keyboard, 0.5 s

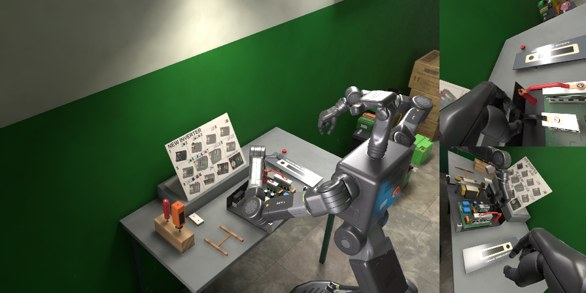R 517 1103 1690, 0 100 0, -100 0 1, 7, tips 15 31 124, 15 62 125, 6 43 74, -10 40 66, -21 39 60. L 189 1267 1575, 0 100 -1, -12 -1 -99, 9, tips 15 -29 124, 15 -64 125, 6 -44 70, -10 -40 62, -21 -40 56. Base. Camera 1375, 0 57 82, 100 1 0

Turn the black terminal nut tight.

L> w1 e54 x9 middle 0 0 -4 ring 0 0 -3 little -1 -1 -4
